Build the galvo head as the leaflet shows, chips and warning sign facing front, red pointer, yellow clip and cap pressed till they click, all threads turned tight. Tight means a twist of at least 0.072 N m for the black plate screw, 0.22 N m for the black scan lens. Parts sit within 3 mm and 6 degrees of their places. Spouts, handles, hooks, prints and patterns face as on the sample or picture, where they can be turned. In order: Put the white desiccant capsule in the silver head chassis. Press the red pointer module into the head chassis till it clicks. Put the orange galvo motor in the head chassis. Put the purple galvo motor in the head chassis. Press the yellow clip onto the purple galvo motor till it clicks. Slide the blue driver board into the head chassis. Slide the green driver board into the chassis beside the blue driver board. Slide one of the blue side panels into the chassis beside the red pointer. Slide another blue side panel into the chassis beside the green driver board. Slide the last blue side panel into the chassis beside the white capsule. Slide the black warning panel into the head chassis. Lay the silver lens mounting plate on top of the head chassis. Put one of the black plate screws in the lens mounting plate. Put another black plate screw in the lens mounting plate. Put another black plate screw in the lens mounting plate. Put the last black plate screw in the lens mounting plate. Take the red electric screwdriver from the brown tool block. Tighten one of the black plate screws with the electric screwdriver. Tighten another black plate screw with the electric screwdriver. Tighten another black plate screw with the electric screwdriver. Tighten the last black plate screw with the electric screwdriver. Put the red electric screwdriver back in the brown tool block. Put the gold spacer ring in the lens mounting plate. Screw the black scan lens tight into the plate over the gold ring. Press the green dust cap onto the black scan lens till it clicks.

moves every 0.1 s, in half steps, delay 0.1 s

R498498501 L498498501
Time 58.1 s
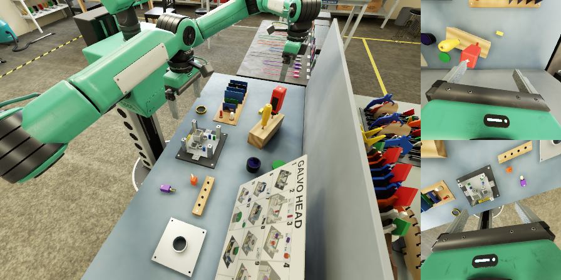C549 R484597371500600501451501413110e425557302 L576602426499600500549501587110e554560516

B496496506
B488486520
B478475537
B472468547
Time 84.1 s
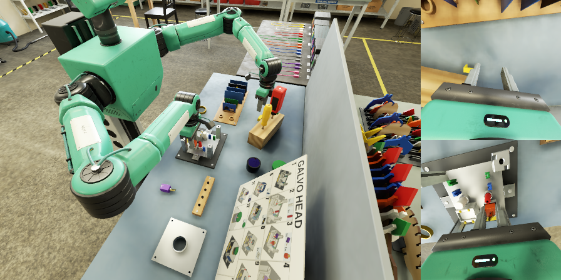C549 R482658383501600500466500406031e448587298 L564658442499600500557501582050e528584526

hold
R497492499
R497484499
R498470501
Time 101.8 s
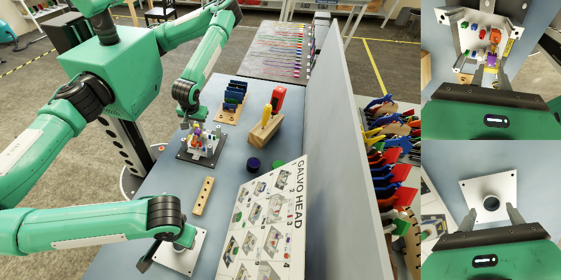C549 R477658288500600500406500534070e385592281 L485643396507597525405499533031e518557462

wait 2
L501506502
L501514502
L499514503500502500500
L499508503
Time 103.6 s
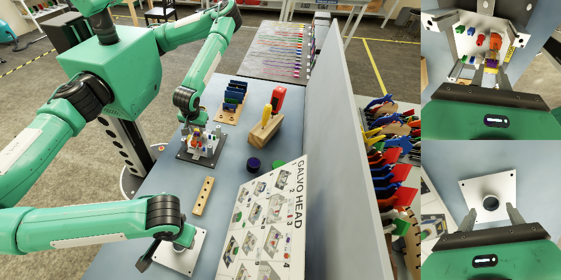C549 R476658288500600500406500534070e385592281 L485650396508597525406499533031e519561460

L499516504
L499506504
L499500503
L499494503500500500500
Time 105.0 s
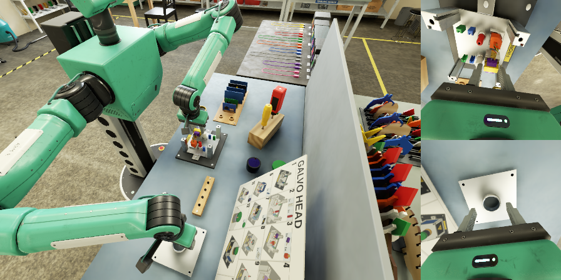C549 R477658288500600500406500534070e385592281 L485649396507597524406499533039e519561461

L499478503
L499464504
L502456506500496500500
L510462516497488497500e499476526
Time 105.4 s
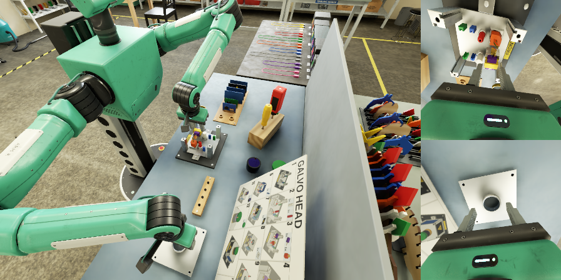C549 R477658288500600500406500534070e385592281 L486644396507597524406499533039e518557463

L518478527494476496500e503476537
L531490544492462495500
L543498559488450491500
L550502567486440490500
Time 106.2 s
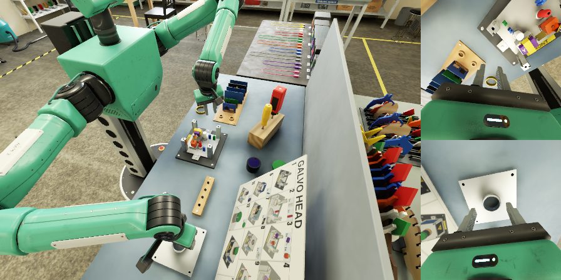C549 R477658288500600500406500534070e385593281 L503640418503599513408508462022e522550498

L554502572488434496500e495500598
L554506572489434498500e492508596
L553512570489434500500e490514591
L546522562491444499500e492518573
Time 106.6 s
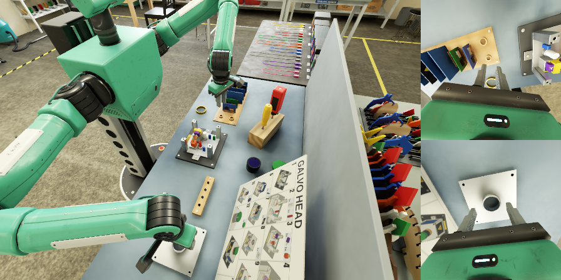C549 R477658288500600500406500534070e385593281 L516642433500600505438504421022e520552520

L537528550494454500500e496520555
L523524534496470501500
L514516521498482501500
L505508509
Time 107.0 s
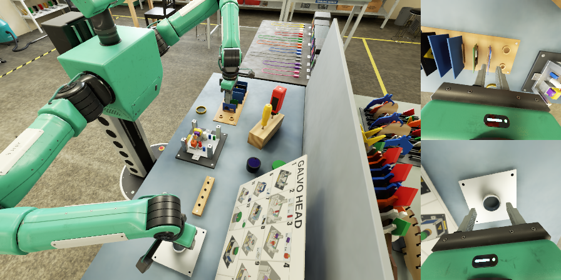C549 R477658288500600500406500534070e385593281 L523648442499600500466500406022e519555528

hold
hold
hold
hold
L499504503
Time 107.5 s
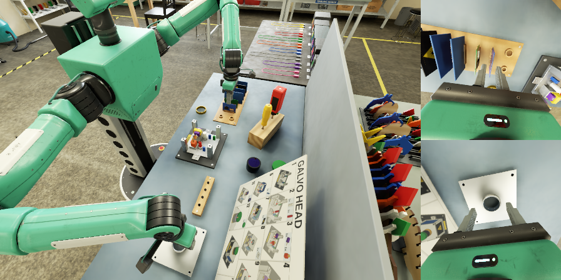C549 R477658288500600500406500534070e385593281 L524648443499600500467500406022e519555528

L499510503
L499520503
L499528503
L499524503500498500500
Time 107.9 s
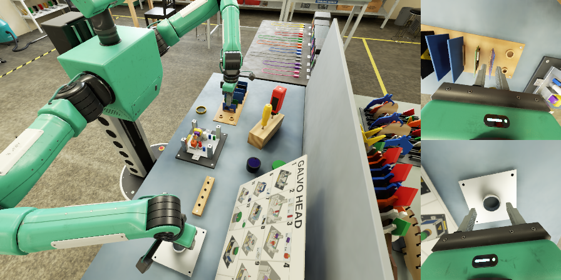C549 R477658288500600500406500534070e385593281 L524653443499600501467500406022e521557528

L499514503
hold
L499500503499500498478
hold
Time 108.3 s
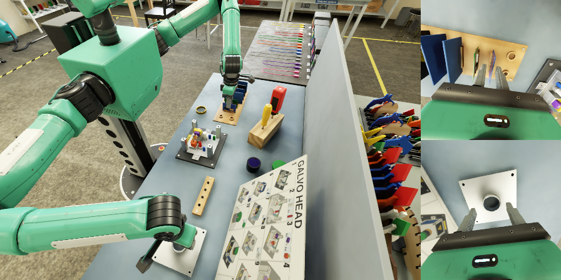C549 R477658288500600500406500534070e385593281 L524654443499600500468500405022e521558527

hold
hold
hold
hold
hold
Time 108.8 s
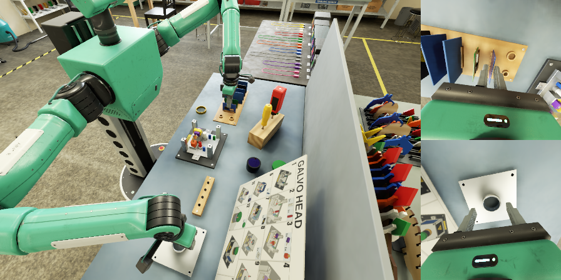C549 R477658288500600500406500534070e385593281 L524654443499600500468500405001e521558527

hold
hold
L499490503
L499478503
L498458501
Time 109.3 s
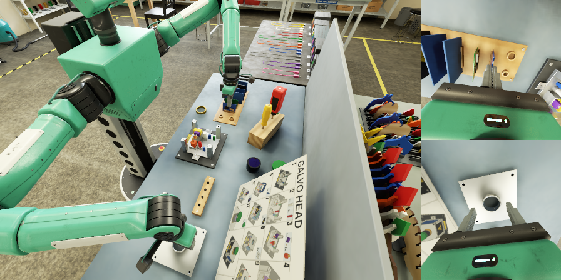C549 R477658288500600500406500534070e385593281 L524652443499600500467500405001e521557528

L497442499498502501500e486474507
L493430492500508500500
L488426479500518500500
L479436459500534500500
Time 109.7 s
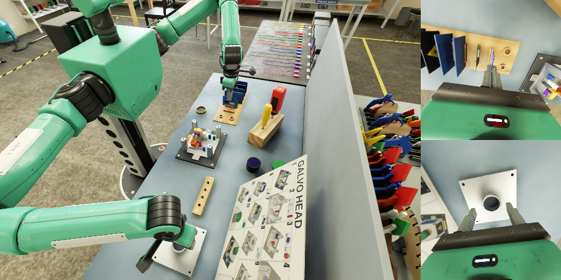C549 R477658288500600500406500534070e385592281 L522638440499600500461500408001e517551528

L471452443500548500500
L463470428500558500500
L458486419500564500500e517498417
L457494416500568500500e517504411
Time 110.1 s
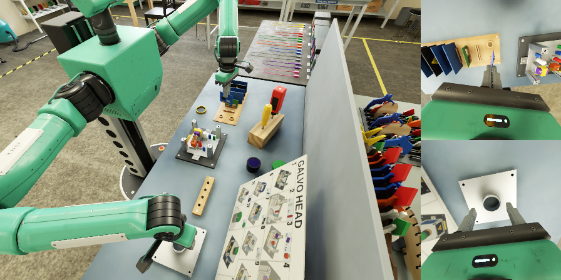C549 R477658288500600500406500534070e385592281 L515631425499600500427500432001e520549514

L457496416500568500500e514508410
L457498416498568501500e512514410
L457498416498568501500
L457500416498568501500
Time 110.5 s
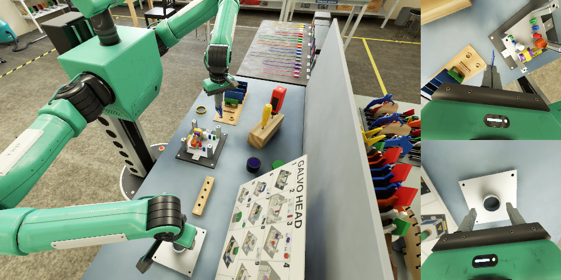C549 R477658288500600500406500534070e385593281 L505631405499600501402499478001e522551495

L457500418500566500500
L461502427500560500500
L467506439498550501500
L478518457498536501500
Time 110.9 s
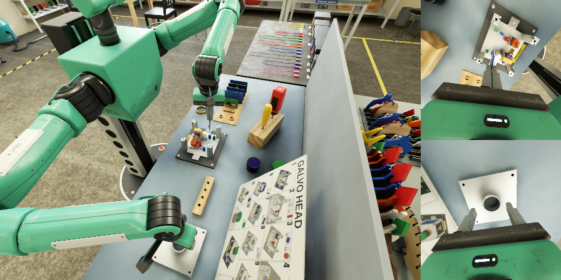C549 R477658288500600500406500534070e385593281 L497632389499600501403499523001e522556477

L487532475498522501500e500520464
L492540490498510501500
L496540499
L499530503
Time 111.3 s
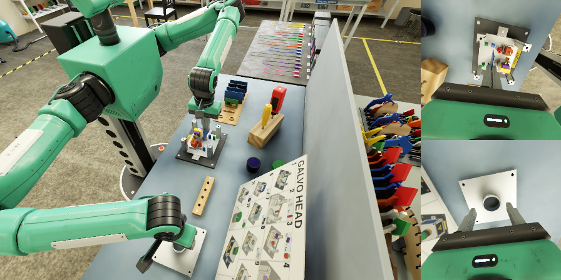C549 R477658288500600500406500534070e385592281 L495639385498600500406498533001e522560472

L499516504500500500500
L499506503
L499500503
hold
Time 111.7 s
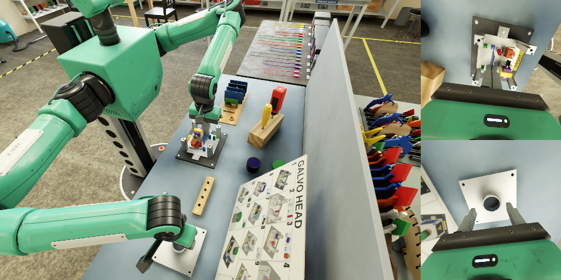C549 R477658288500600500406500534070e385592281 L495642385498600500406498533001e523562471

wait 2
L499500503
L501504502
L499506503
L499506503
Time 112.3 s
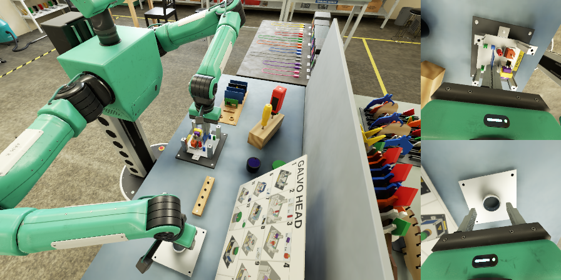C549 R477658288500600500406500534070e385592281 L495643385498600500406498533001e523562471

L499506503
L499508503
L499510503
L499508503
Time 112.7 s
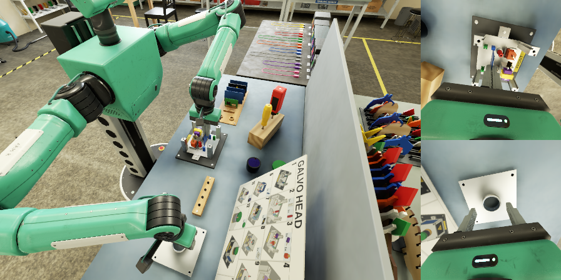C549 R477658288500600500406500534070e385592281 L495645385498600500406498533001e523563471

L499504503
hold
hold
hold
L499504503
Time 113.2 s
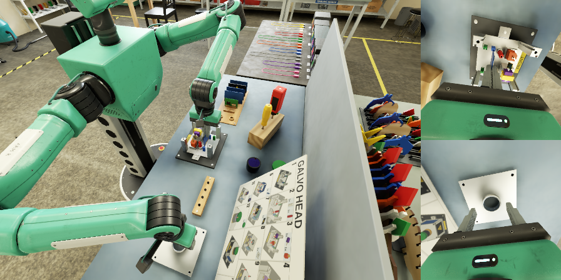C549 R477658288500600500406500534070e385592281 L495646385498600500406498533001e523563471

L499510503
L499516503
L499518503
L499516503
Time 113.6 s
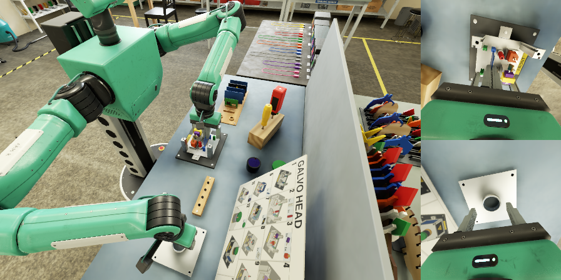C549 R477658288500600500406500534070e385592281 L495650385498600500406498533001e524565470

L499510503
hold
hold
L499500503500500500510
L499500503500500500508
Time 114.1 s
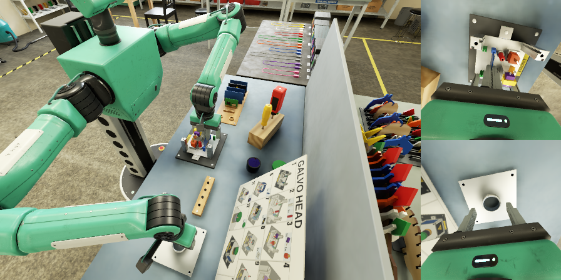C549 R477658288500600500406500534070e385592281 L495651385498600500406498533002e524566470

hold
hold
L499494503
L499486503
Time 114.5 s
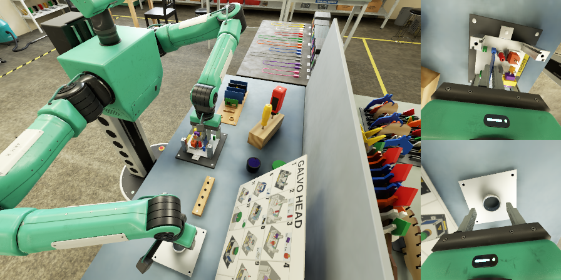C549 R477658288500600500406500534070e385592281 L495651385498600500406498533008e524566470

L499472503
L499456503
L501452508499496498500
L506462517499490498500
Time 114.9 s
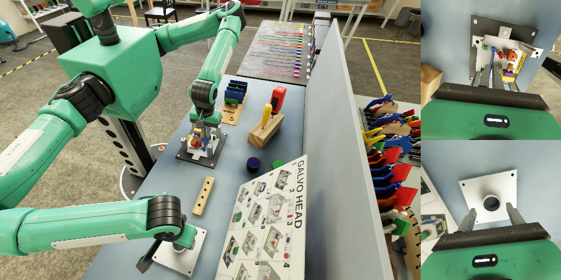C549 R477658288500600500406500534070e385592281 L495644385499600500405499533008e523562472

L512478534500480500500
L521492552501468502500
L530500570500456500500e506484564
L536500583500446500500e504480577
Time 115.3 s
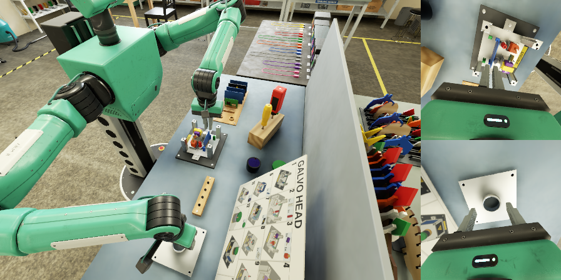C549 R477658288500600501406500534070e385593281 L499641393499600500401499514008e524558483

L539500590500440500514e503484586
L540500594500440500500e500488589
L540502594500440500500e495488591
L540502592500438500500e492494590
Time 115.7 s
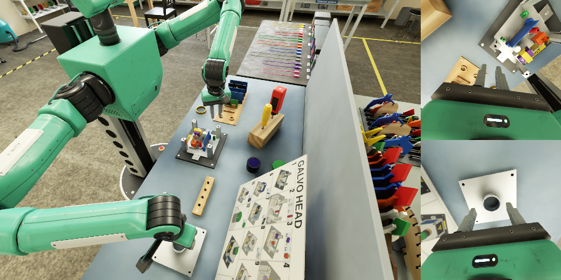C549 R477658288500600500406500534070e385592281 L510641415499600500407499464022e524555503

L539500590502440499500e489498587
L540500592502440499500e484498586
L540504592500440500500e482504585
L540506592500440500500e479506584
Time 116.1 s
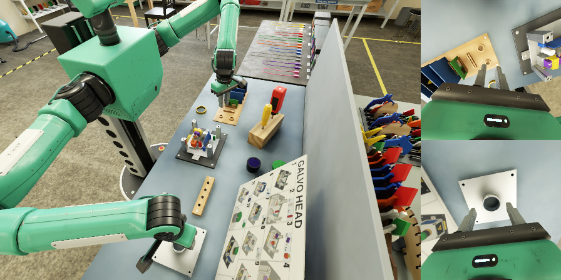C549 R477658288500600501406500534070e385593281 L518642432499600500428499430022e521555523

L537514584500446500500e480510573
L531524569502454499500
L523526551502466499500
L512520534500480500500e498524524
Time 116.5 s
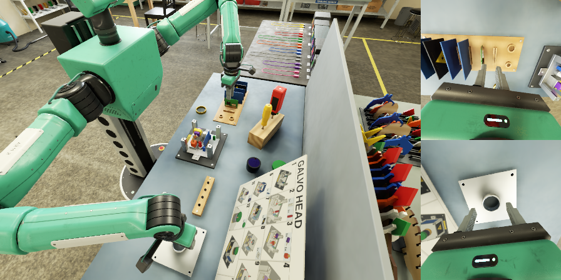C549 R477658288500600500406500534070e385593281 L526646449499600500460499408022e517557537

L504512518500490500500e502522516
L501504508e503512503
Le503502497
hold
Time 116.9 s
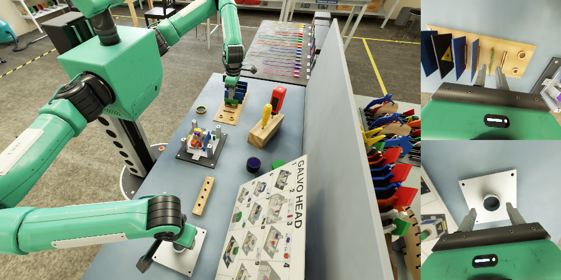C549 R477658288500600500406500534070e385592281 L527648452499600500467499406022e517560540

L498498501500500500500
hold
hold
L499504503
L499510503
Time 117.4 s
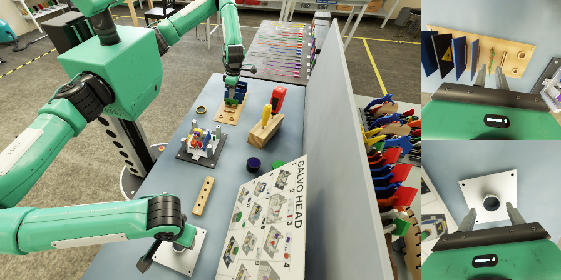C549 R477658288500600500406500534070e385592281 L527648452499600500467500406022e517560539

L499520503
L501526502
L501524502
L499514503
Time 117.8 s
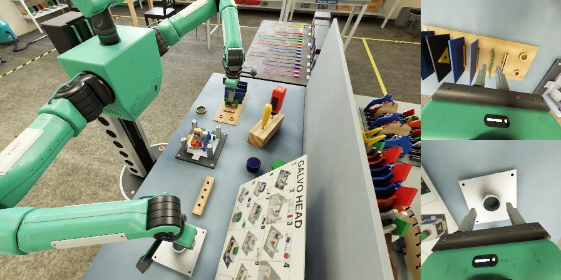C549 R477658288500600500406500534070e385592281 L527653452499600500467500406022e518562538

L499506503
L499500503500498500478
hold
hold
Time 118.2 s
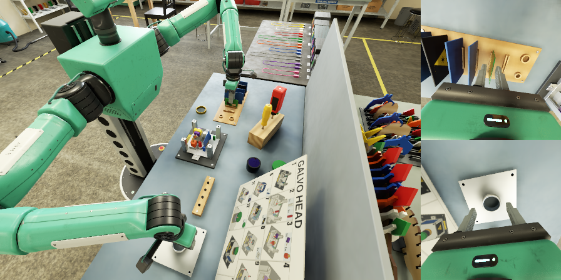C549 R477658288500600500406500534070e385592281 L527654452499600500468500405001e519563538

hold
hold
L498488501
L498476501
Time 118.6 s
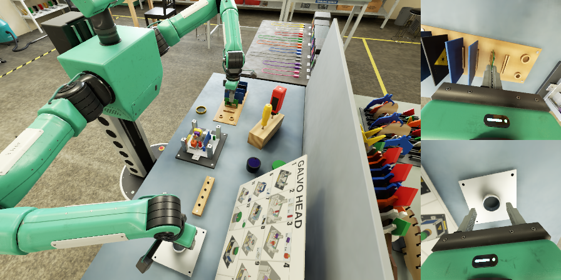C549 R477658288500600500406500534070e385592281 L527653452499600500468500405001e519562538

L499456503
L497438499499502498500
L493426486499510498500
L485424471500522500500e493464475
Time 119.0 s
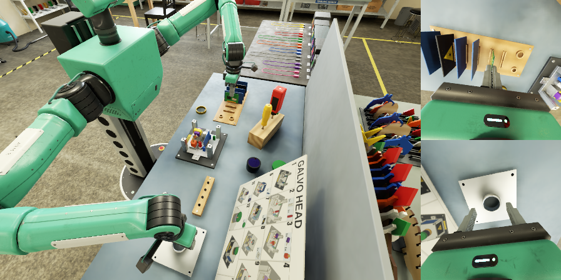C549 R477658288500600500406500534070e385592281 L527641451500600500465500407001e516558540

L479436448501536502500
L471452425500548500500
L464476413500558500500
L462490405500564500500
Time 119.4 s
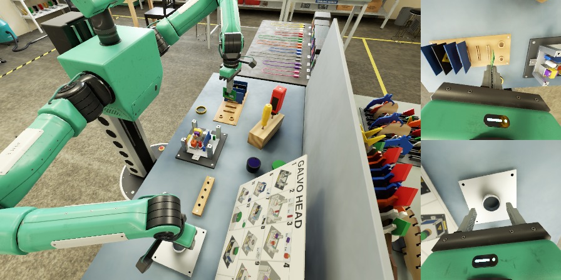C549 R477658288500600500406500534070e385593281 L521631435499600500435500424001e519552526

L461496404500566500500e525498398
L461498404498566501500e518502398
L460498402498564501500e516510396
L461498404498564501500e512516398
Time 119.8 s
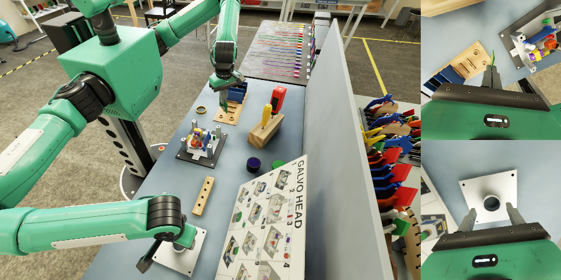C549 R477658288500600500406500534070e385593281 L512631413499600501406499465001e523553504

L461498404498566501500e506516400
L462498405498564501500
L464498413500560500500
L468498424499552498500
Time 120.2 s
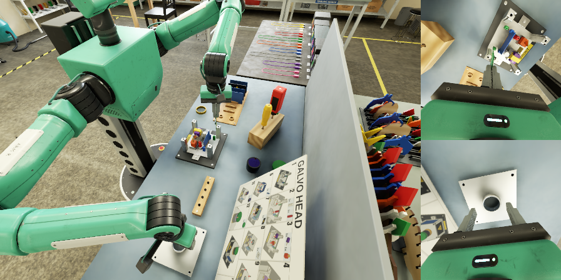C549 R477658288500600500406500534070e385593281 L504630392499600501401498513001e523556482

L476500445497538499500
L485504465498524501500
L493516486498512501500
L497528499498504501500
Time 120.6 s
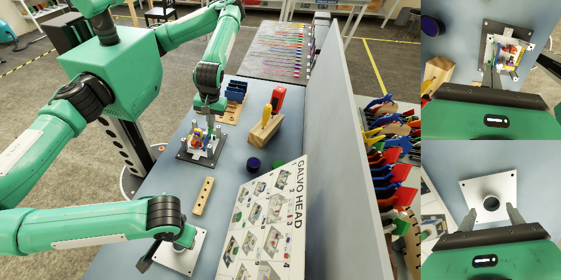C549 R477658288500600500406500534070e385593281 L500632383499600501406499533001e522559473

L499540503
L499544503
L499532503
L499518503
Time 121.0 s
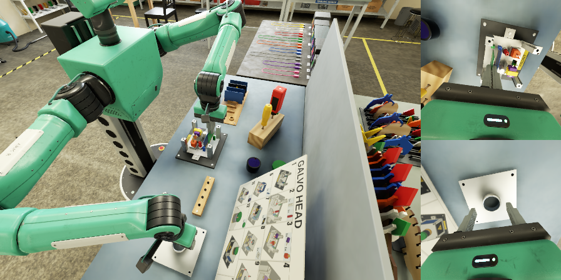C549 R477658288500600500406500534070e385593281 L500641383498600500406498533001e524564472

L499508503
hold
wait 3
L499502503
L499506504
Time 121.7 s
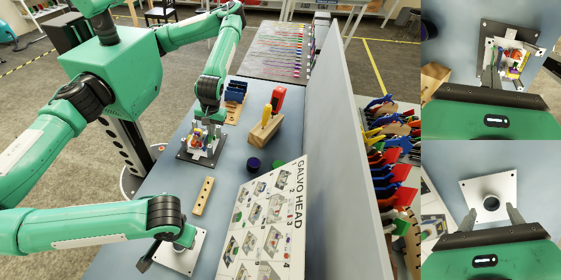C549 R477658288500600500406500534070e385593281 L500642383498600500406499533001e524565472

L498506505
L499504503
L498506501
L499508503
